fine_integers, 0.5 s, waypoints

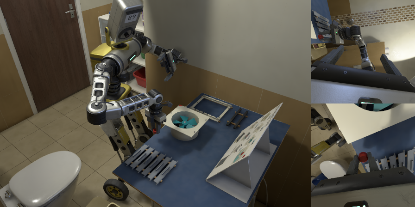R 353 -271 918, 0 -1 -100, 90 -43 1, 27. L 319 -64 1163, -2 -100 2, -34 2 94, 110. Base. Camera 722 -1214 1810, -30 76 -58, 94 35 -1
35316,-27144,91813,26492,16727,1,2690,31926,-6353,116321,15306,-2840,2652,11000,0,0,0

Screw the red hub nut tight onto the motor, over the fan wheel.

37585,-24832,97881,23910,20307,-147,2303,32005,-6163,116375,15263,-2783,2616,11000,-3,-9,-1
